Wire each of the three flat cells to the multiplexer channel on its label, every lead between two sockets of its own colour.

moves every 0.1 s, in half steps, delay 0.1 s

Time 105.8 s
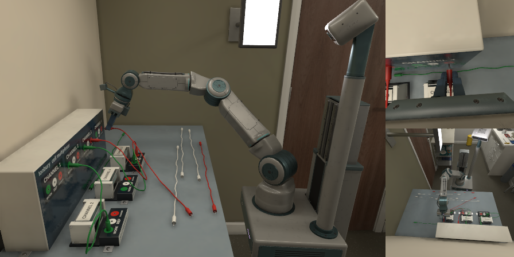C519 R409595522454589497495500600011e524554527

R490500498
R488498498
R488498498
R486498498
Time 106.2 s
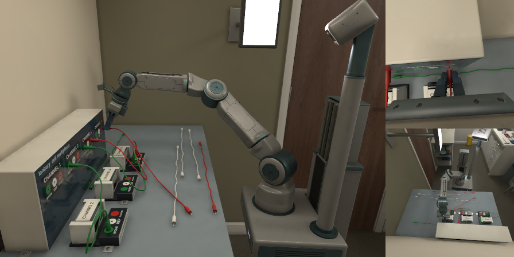C519 R407595522455589498495500600011e521556526

R486498498
R482498499
R480498499
R478498499
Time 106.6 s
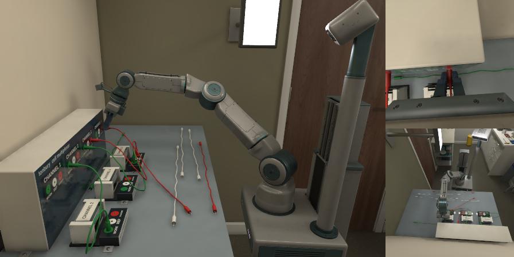C519 R405595522456590497495500600011e518558525

R476498499
R498502500500500500500
R498502500
hold
